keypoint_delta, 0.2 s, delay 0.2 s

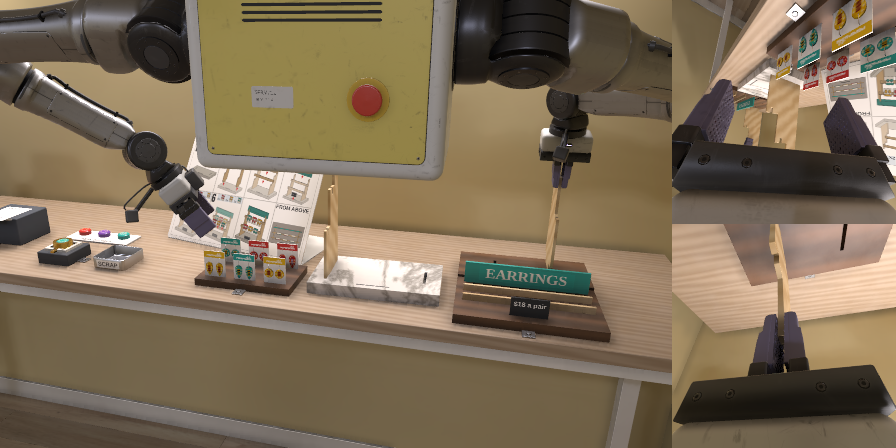R 472 290 1137, 5 99 16, -97 1 26, 6. L -263 353 1057, 56 82 14, -23 0 97, 94. Base. Camera 508, 0 32 95, 100 0 0

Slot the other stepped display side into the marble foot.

R415469492495499502506499499 L500500500 B500500500
